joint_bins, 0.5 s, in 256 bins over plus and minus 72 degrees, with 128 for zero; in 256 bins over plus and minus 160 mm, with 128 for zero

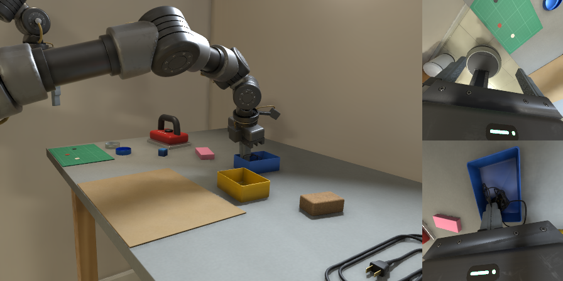R joints -64 135 33 55 -47 35 148, 651 -592 880, 30 6 -95, -59 -78 -23, 0. L joints 149 -12 -132 94 -27 53 -155, 455 -41 1033, 0 0 -100, 0 -100 0, 110. Torso joints 599. Camera -254 -838 1153, 91 35 -23, 37 -93 3

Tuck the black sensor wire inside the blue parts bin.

129 142 97 123 145 146 63 0 128 128 128 128 128 128 128 255 128
